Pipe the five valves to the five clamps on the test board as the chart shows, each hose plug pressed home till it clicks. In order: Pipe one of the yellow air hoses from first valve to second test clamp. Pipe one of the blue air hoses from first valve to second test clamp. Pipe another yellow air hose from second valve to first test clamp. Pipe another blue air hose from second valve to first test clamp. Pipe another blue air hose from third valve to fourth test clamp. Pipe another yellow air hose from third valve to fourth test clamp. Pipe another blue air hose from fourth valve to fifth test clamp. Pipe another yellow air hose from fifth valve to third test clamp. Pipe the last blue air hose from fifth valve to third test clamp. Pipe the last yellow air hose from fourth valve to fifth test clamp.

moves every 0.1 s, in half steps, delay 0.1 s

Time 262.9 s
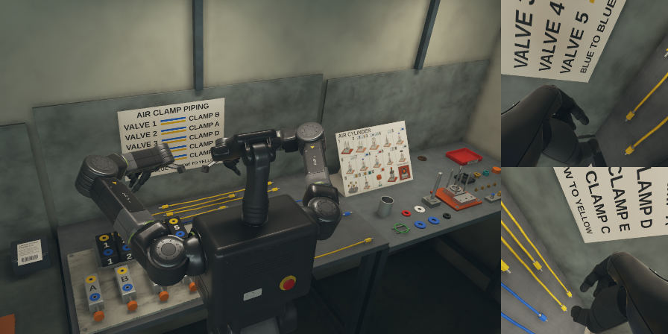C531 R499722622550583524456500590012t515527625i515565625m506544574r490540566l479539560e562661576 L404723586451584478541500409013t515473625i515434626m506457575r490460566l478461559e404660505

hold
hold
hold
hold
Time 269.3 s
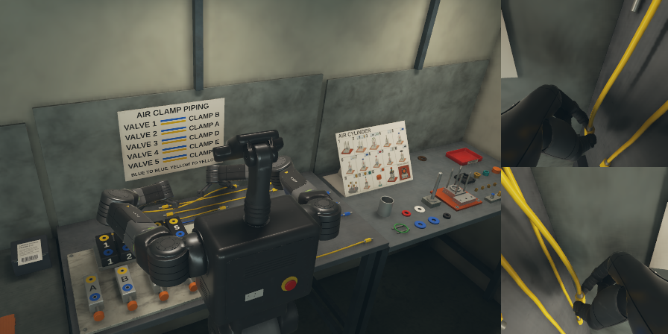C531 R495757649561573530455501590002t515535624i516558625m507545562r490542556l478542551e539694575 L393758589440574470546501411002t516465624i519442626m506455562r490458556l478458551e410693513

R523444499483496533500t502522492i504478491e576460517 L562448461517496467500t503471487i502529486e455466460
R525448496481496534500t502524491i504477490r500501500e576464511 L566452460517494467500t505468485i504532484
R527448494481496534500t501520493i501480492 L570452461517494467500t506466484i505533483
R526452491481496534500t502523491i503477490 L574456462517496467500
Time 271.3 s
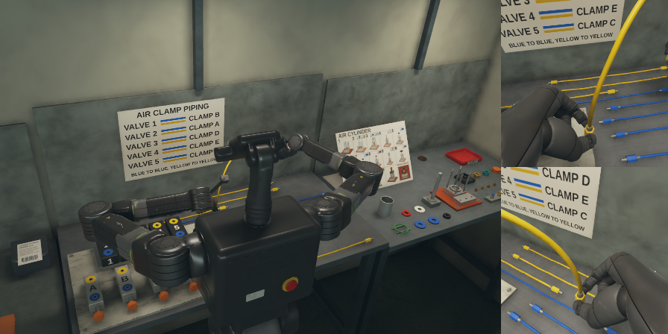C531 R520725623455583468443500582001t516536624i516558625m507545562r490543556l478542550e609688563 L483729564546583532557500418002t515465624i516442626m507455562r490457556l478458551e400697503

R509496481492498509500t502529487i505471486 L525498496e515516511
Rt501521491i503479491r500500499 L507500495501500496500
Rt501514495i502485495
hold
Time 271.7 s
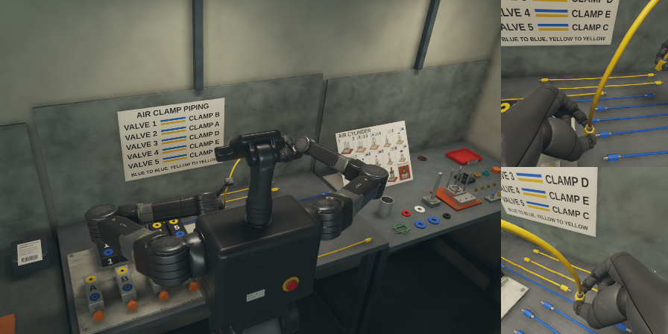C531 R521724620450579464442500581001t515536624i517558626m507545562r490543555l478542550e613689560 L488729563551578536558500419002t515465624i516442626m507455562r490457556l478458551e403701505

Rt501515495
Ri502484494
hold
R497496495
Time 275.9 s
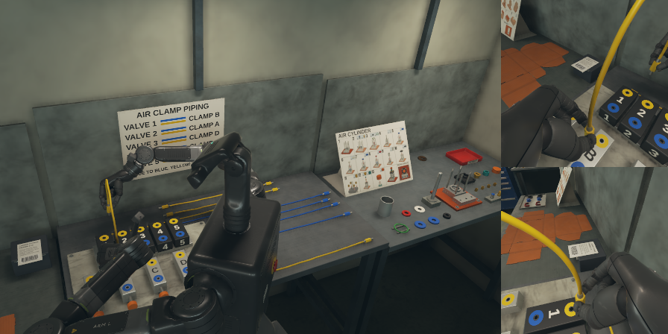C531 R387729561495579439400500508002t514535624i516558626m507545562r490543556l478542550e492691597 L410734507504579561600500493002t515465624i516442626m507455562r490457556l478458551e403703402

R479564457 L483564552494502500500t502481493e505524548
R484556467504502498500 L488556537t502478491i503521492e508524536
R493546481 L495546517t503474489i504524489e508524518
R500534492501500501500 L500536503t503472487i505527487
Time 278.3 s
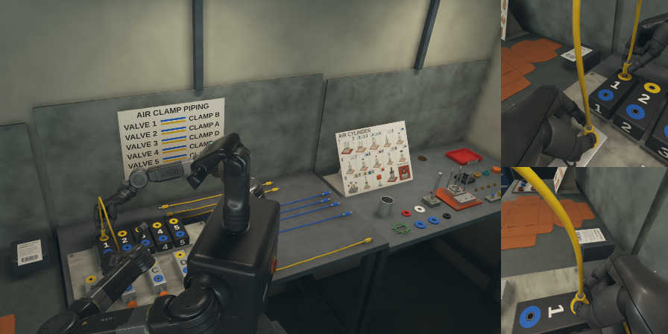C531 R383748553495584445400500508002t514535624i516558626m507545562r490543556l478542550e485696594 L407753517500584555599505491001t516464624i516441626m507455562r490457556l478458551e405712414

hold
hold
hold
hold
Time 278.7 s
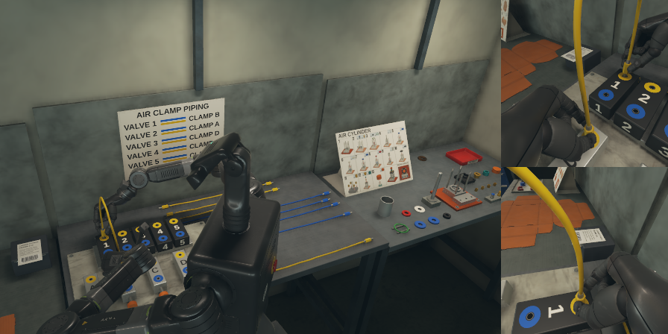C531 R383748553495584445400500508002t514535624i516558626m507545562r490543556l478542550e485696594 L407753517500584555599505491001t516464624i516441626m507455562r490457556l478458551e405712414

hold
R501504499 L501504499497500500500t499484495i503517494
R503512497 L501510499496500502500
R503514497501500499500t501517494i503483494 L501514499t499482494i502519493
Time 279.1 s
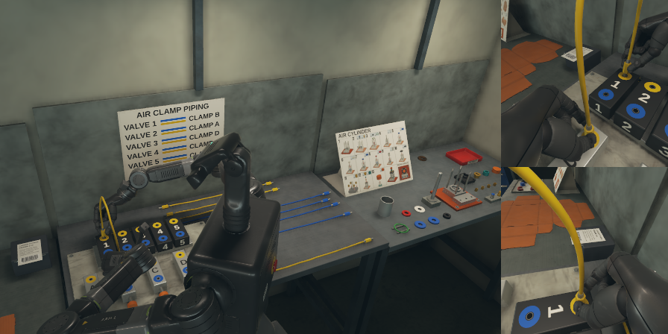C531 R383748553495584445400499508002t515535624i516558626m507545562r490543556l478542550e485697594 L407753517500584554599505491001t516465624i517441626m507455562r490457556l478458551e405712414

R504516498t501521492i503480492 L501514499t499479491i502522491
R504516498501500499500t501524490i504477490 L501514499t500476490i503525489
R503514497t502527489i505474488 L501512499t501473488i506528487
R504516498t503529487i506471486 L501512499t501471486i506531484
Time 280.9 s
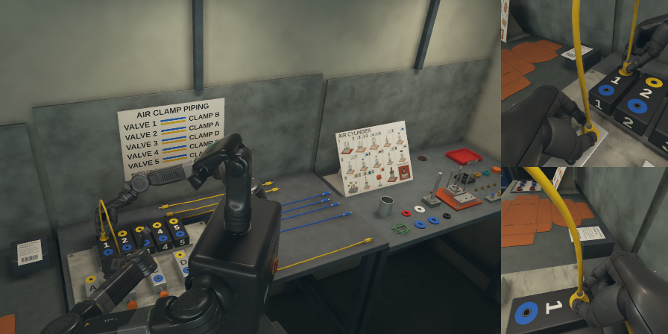C531 R383752554494584445400498508000t517536624i516559625m507545562r490543556l478542550e485699594 L407756517499584554599507491000t518463624i516441626m507455562r490457556l478458551e406713414

R501500499t500499500i501501500 L501500499t500501500i500499500
R500494497t500498500i500501500 L501496499t500501499i500499499
R503492500t500498500i500502500 L503494494t500502500i499498500
R505488515t499493500i499506499m500499504r500498503l501498503e507486504 L500488479500500494500t499508500i499493499m500501504r500502504l500501503
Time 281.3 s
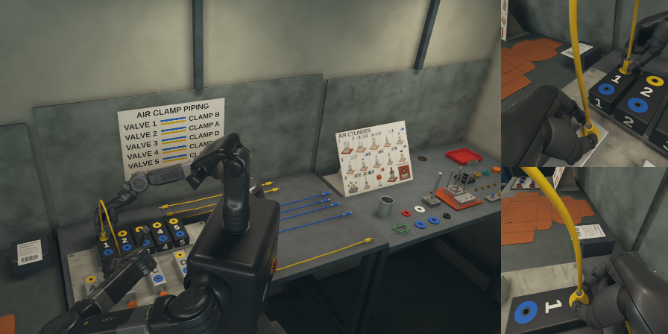C531 R383752554495584446400500508004t517534624i516561626m507545562r490543556l478542550e485698594 L407757517500585553599506491004t518466624i516439626m507455562r490457556l478458551e406713415

R510478533i499505499r500499503l500499503e513486506 L501478460501500490500t498507500i499493499
R518454543t498495501i499503500m500499508r500498507l500499504 L507452450500500492500t498505500i499496499m500501508r500502507l501502506
R528430541m500500504l500499503 L520430448i499500500m500500504r500500504l500501504e487458464
R533410541t499500500r500500504l501498504 L526414453i500502500r500500504l500500503e486450471
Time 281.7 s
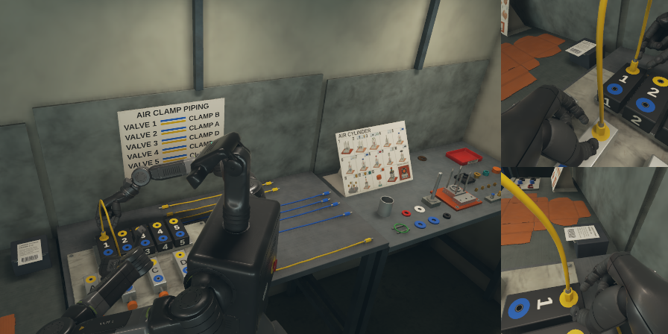C531 R385748560496584446400500508013t516527624i515567625m507544567r490542560l478541553e488696595 L407752510504585553600501491014t516473624i515432625m507456567r490459560l478459554e405711408

R535408536m500500502r500500502l501498503 L527410457m500500502r500500502l500500502e487450478
R526404528r500500502l501499504 L522404466r500500502e486448485
R517400517l500500502 L514398475r500500502e487440496
R509404508m500500502 L508396485m500500502l501500501e489438503
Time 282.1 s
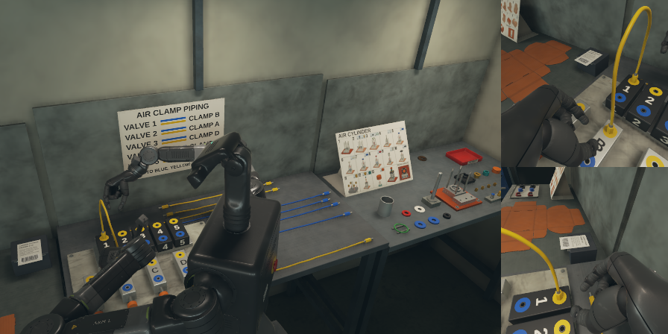C531 R391729568495584446400500509013t515527624i515567626m507543571r490541564l479539558e496689598 L412734502504585553600501491013t515473624i515433625m507457570r490459564l478460558e402700403

R504412501m500500502r500499501l500500501 L504396493m500500502r500501501e492438512
R500416497501500499500 L500394497m500500502r500501501e492438509
R498418493504500498500m499500502 L493398493496502499500m499500502l500501501e496434504
R495424482514504499500 L472410477487504499500
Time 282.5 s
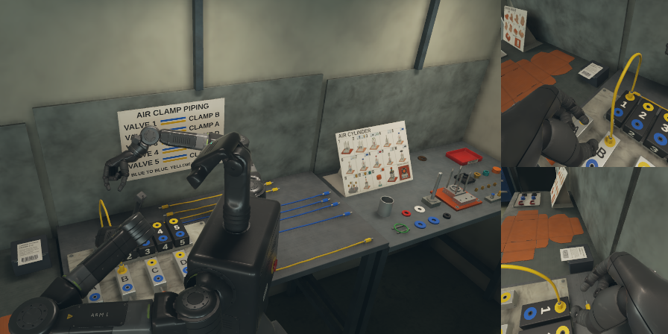C531 R392710569495584446400500508013t515527624i515567626m507543573r490540566l479539560e496684598 L413712500504585552600501491013t515473624i515434625m507457573r490460566l479460559e400687404

R491432471525506499500 L451424462479506503500
R487438461532506497500 L438434450475508504500
R484440461532508497500 L435442447473508503500
R488452468527508497500 L445454456476506503500
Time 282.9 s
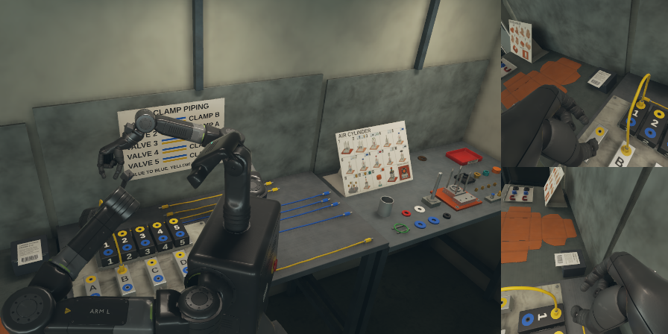C531 R390696565495591460401500512012t515527624i515567626m506543574r490540566l479539560e490678596 L404696493505591541599500487013t515473624i515434625m506457574r490460566l479461560e401675399

R493466478521506497500 L463466469482504502500
R499482489 L482482484
L495492493
hold
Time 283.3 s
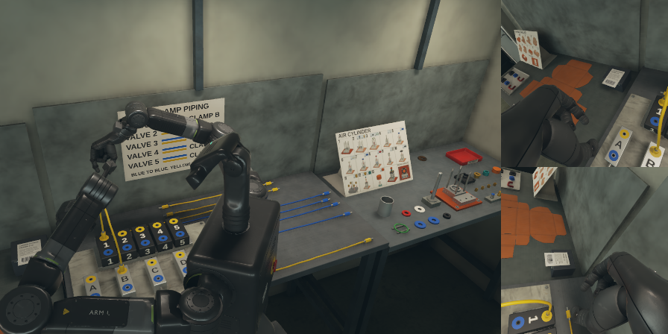C531 R388689561496596474401500516012t515527624i515567626m506543574r490540566l479539560e483673594 L395689486505596528599500484013t515473624i515434625m506457574r490460566l479461560e402669395

hold
hold
L500500497500502500500
hold
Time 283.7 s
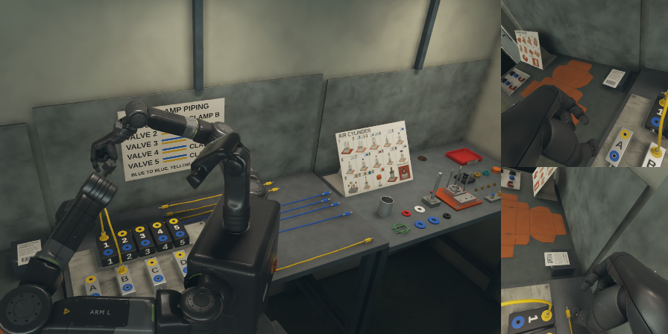C531 R388689561496596474401500516012t515527624i515567626m506543574r490540566l479539560e483673594 L395689486505596528599500484013t515473624i515434625m506457574r490460566l479461560e402669395

R501498496 L503498497
hold
R501498496 L503498497
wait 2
B499498498
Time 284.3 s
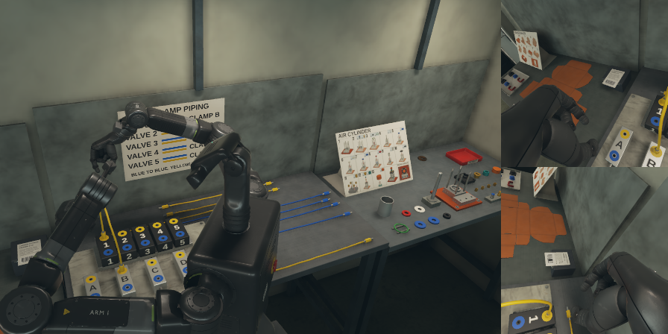C531 R388689561496596474401500516012t515527624i515567626m506543574r490540566l479539560e483673594 L395689486505596528599500483013t515473624i515434625m506457574r490460566l479461560e402670395

B496493492
B491485484
B485476476
B480468468
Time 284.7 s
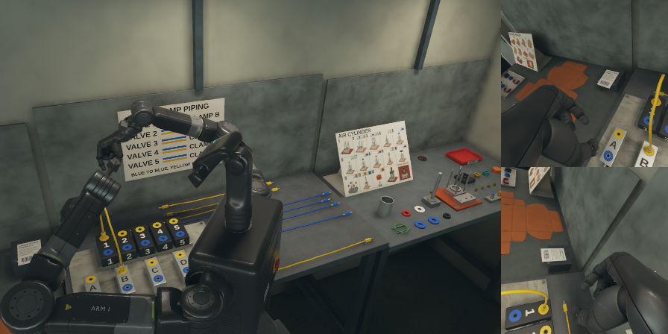C531 R394689567495597475402500519012t515527624i515567626m506543574r490540566l479539560e489673597 L398690492506596528598499480013t515473624i515434625m506457574r490460566l479461560e403670400

B476462460
B473456454
B470451449
B466447445
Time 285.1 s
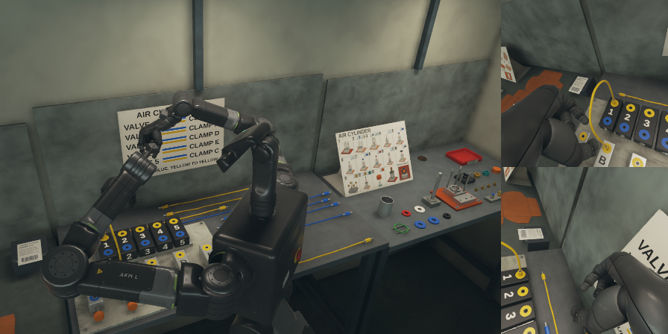C531 R425689594492596475405500532012t515527624i515567626m506543574r490540566l479539560e519673610 L420689520509596527595500468013t515473624i515434625m506457574r490460566l479461560e410669425

B464445442
B463444441
B463443440
B464444441
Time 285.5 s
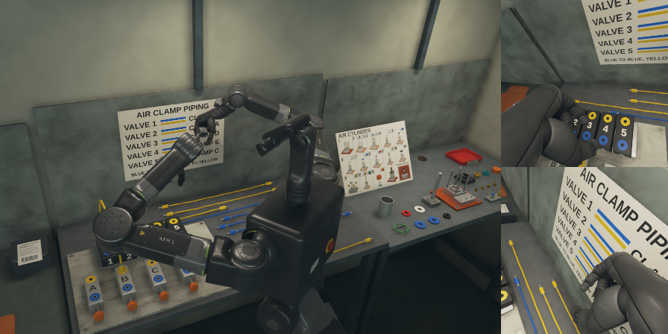C531 R472689624487596477412500548012t515527624i515567626m506543574r490540566l479539560e566673623 L453689552514596525588500452013t515473624i515434625m506457574r490460566l479461560e427669459

B464445441
B466448445
B469452449
B473457455
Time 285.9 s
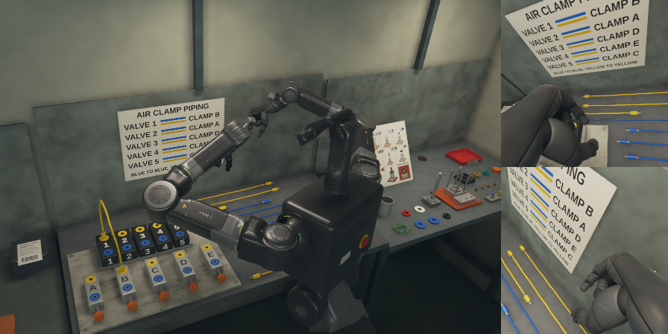C531 R521689645483596479422500562012t515527624i515567626m506543574r490540566l479539560e615673627 L491689577518596522578500437013t515473624i515434625m506457574r490460566l479461560e449670491

B477463461
B481469469
R496498496501500499500 B486477476
B491485485
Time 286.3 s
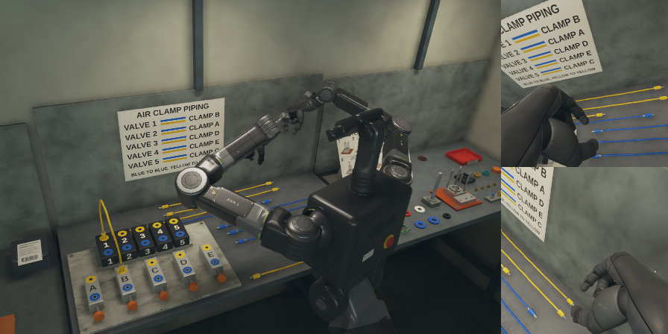C531 R555689653481596481429500571012t515527624i515567626m506543574r490540566l479539560e648673625 L517689589520596520570500429013t515473624i515434625m506457574r490460566l479461560e467670509

R494498497 B496493493
hold
hold
hold
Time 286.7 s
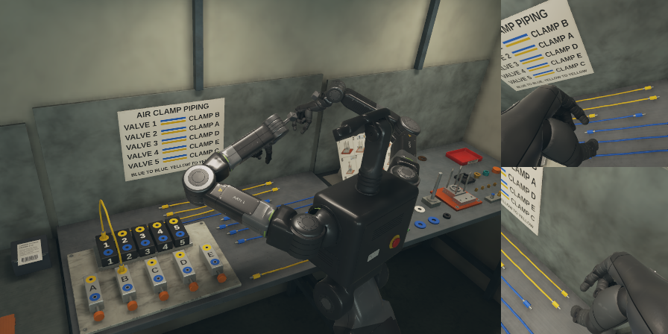C531 R560689654481597482431500572012t515527624i515567626m506543574r490540566l479539560e656673624 L521689591521596519569500428013t515473624i515434625m506457574r490460566l479461560e472670513

hold
hold
hold
hold
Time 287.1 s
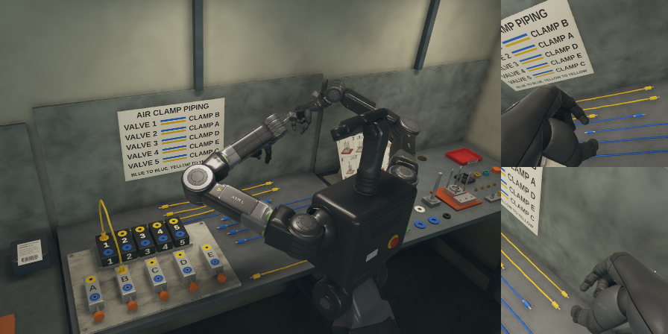C531 R561689655481597482431500572012t515527624i515567626m506543574r490540566l479539560e656673624 L522689591521596519569500428013t515473624i515434625m506457574r490460566l479461560e472670514

hold
hold
hold
R495504493505502494500 L481498497495502506500
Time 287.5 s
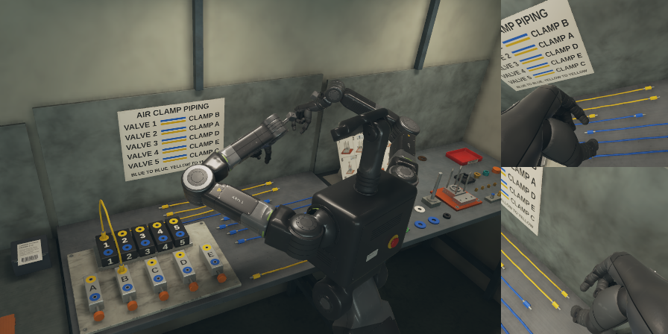C531 R560689655481597482431500572012t515527624i515567626m506543574r490540566l479539560e656673624 L521689591521596519569500428013t515473624i515434625m506457574r490460566l479461560e472670514

R487514488511504488500 L459498498491504513500
R475524480516506479500 L432498498486508522500
R469530478520508472500 L413498498480510528500
R468534476524508470500 L402498498479510529500
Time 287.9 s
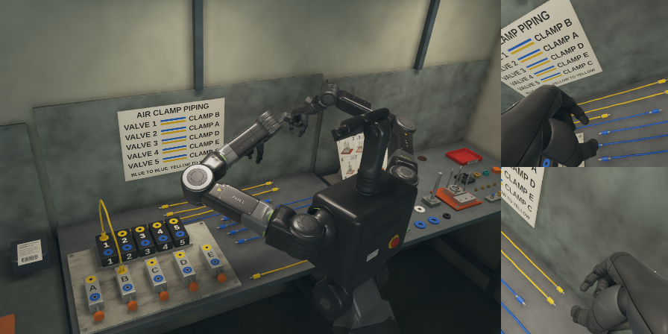C531 R557694653491599490433501574012t515527624i515567626m506543574r490540566l479539560e653672625 L511690591510599511566501425013t515473624i515434625m506457574r490460566l479461560e471669512

R468536476524508470500 L404500500479510529500
R469536478524510470500 L406500500478512531500
R469536478524510468500 L408500498478512531500
R468536476524508468500 L405500498478510531500e499484489
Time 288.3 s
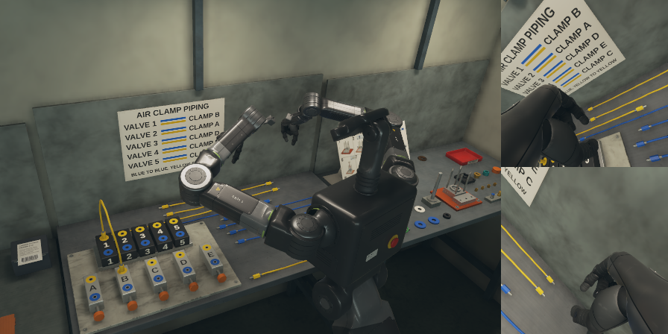C531 R551702649513599507439503579012t515527624i515567626m506543574r490540566l479539560e640669627 L490690591489599495559502419013t515473624i515434625m506457574r490460566l479461560e471666509

R468536476524508470500e418486496 L405502498479510532500
R469538478524508470500e416490492 L406500500479512532500
R469540478524508470500e410490487 L409502499479512529500
R468544479522510469500e406502483 L425502497483508525500
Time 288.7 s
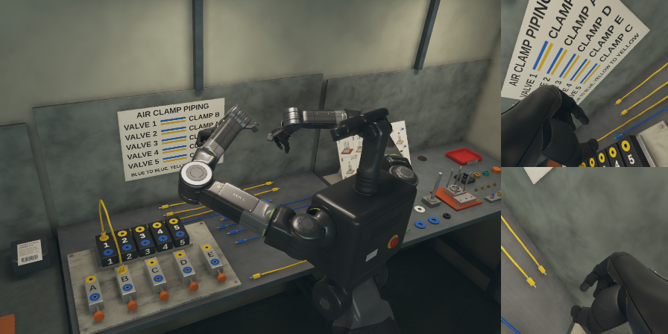C531 R546710646536591521444503583012t515527624i515567626m506543574r490540566l479539560e623666627 L469690591466592481552501415013t515473624i515434625m506457574r490460566l479461560e470663507

R468548479522510469500e404514478 L440500498487506521500
R466566478522508469500e401528473 L445502499490506518500
R468580479521508471500e402538469 L442502499490506518500
R471596482518506473500e410552465 L438504498491506519500
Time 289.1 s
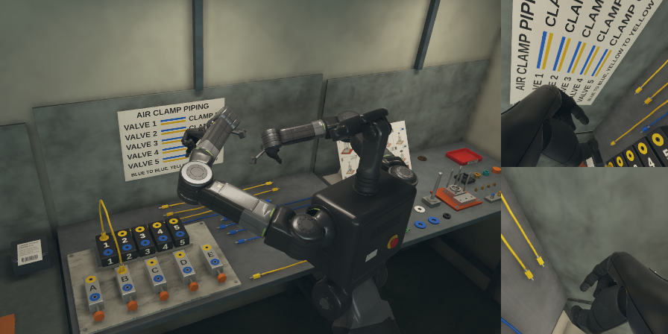C531 R539722642557576531450501587012t515527624i515567626m506543574r490540566l479539560e603669623 L455691591453584474548500412013t515473624i515434625m506457574r490460566l479461560e470663507

R471604485516506476500e417564461 L435504498491506519500
R474614484513506479500e424574456 L435508498492506517500
R475604489510504482500 L439500499492506517500
R482588490508502485500 L450502499494504513500
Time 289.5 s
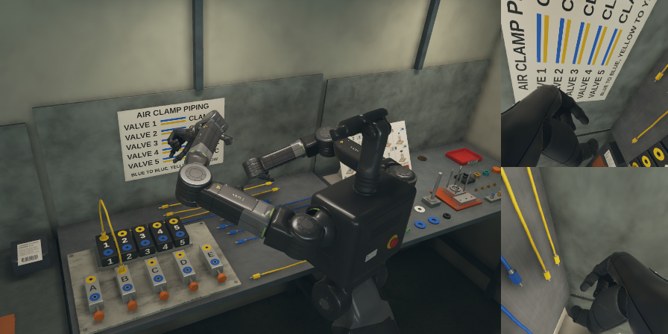C531 R533743640570562535455500589012t515527624i515567626m506543574r490540566l479539560e585681615 L440692591441576471544500410013t515473624i515434625m506457574r490460566l479461560e470664506

R488562492507502490500 L466500499496504510500
R496532496 L483498498
R501510499
R503498500 L503496500500500503500
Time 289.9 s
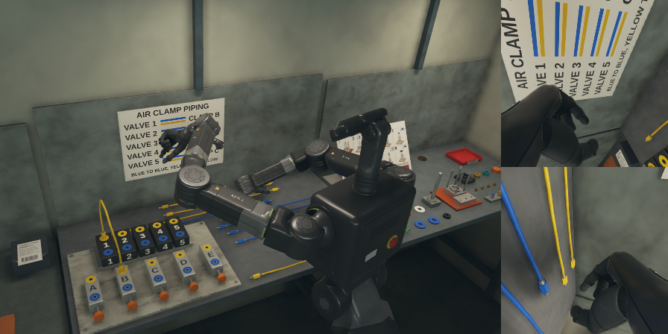C531 R530754638575556536456500590012t515527624i515567626m506543574r490540566l479539560e577692607 L433692591436571470542500409013t515473624i515434625m506457574r490460566l479461560e469665505

hold
hold
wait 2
R506498503 L506498500
L507498501
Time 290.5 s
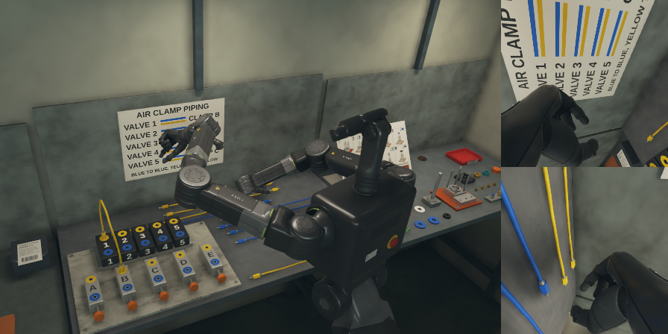C531 R530754638574556536456500590012t515527624i515567626m506543574r490540566l479539560e577692607 L433692591436571470542500409013t515473624i515434625m506457574r490460566l479461560e469665505

hold
hold
hold
R504520501
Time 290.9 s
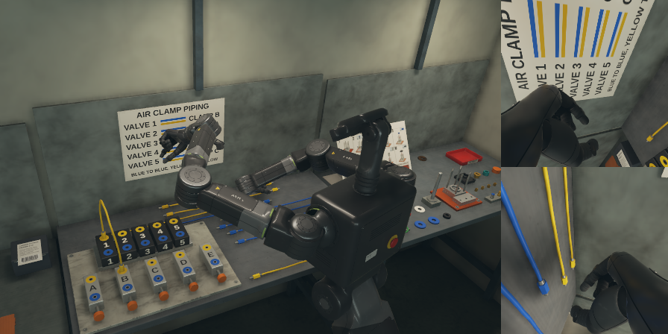C531 R531754639574556536456500590012t515527624i515567626m506543574r490540566l479539560e577692608 L433692591436571470542500409013t515473624i515434625m506457574r490460566l479461560e469665505

R503544503503502500500
R501556501
R501554501501502501500e496552480
R503548500e503552484
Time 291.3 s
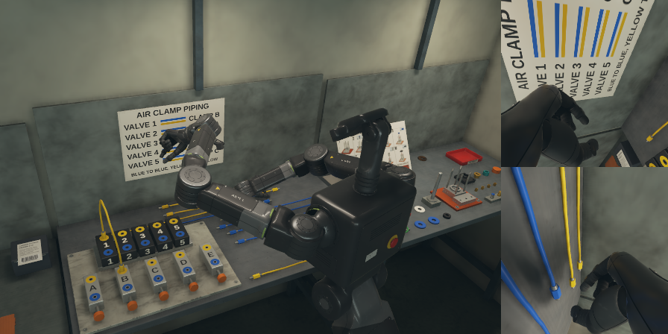C531 R531762639575555536457499590012t515527624i515567626m506543574r490540566l479539560e576698605 L433692591436571470542500409013t515473624i515434625m506457574r490460566l479461560e469665505

R504540498e502546486
R503528500e502534489
R503520500e501526490
R503510500
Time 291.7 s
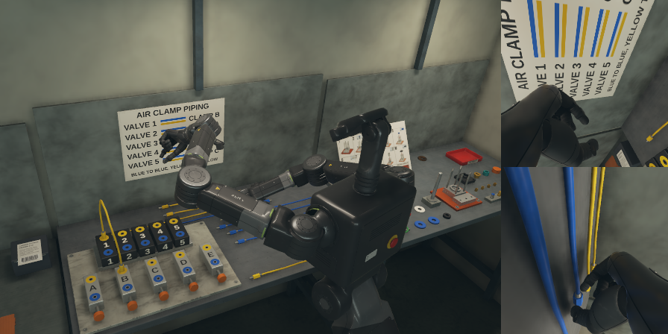C531 R531771639575556536458499591012t515527624i515567626m506543574r490540566l479539560e576707603 L433693591436571470542500409013t515473624i515434625m506457574r490460566l479461560e469665505

hold
hold
hold
Rt502504501i501494500
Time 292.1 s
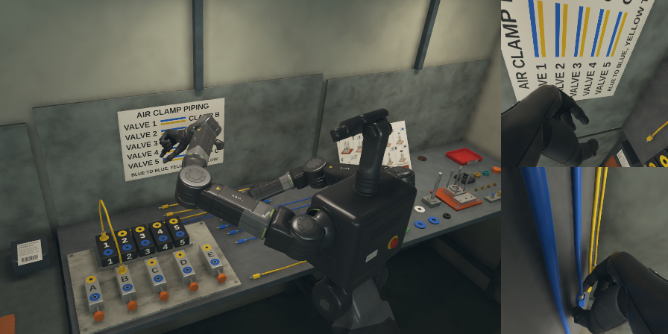C531 R531771639575555536458498591012t513527624i515567626m506543574r490540566l479539560e576708602 L433692591436571471542501409013t515473624i515434625m506457574r490460566l479461560e469665505

R506504500
Rt502505500i501493500
R506502500t502507499i501491499
Rt501507499i501491499
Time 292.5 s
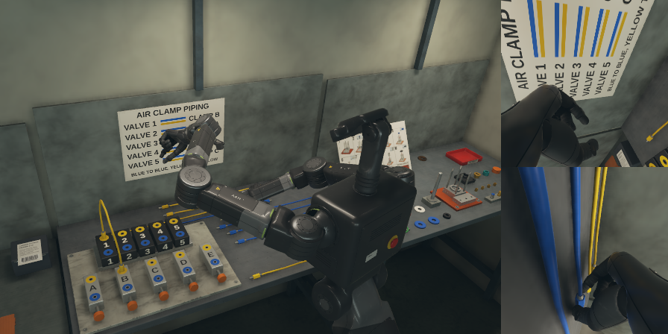C531 R531771639575555537457498590009t513530625i515565626m506543574r490540566l479539560e576708602 L433693591436571470542500409013t515473624i515434625m506457574r490460566l479461560e469665506

Rt501505500i501490499
Rt501500500i501494499
Rt502512496i503482494m500500499r500500498l500501499
R505502497t504524490i506471487m501500497r500500497l501500497
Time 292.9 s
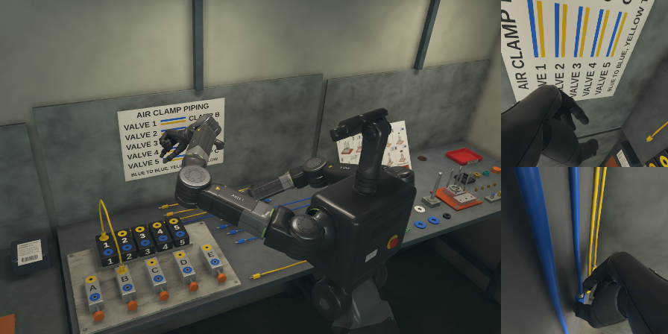C531 R530771640575556537457498590004t514534625i515562627m506543574r490540566l479539560e576708602 L433692591436571470542500409013t515473624i515434625m506457574r490460566l479461560e469665505

R505502497t504532484i507465481
Rm500500497r500500497l501501497
Rt504532485i507466482m500500497r500500497l501501497
Rm500500497
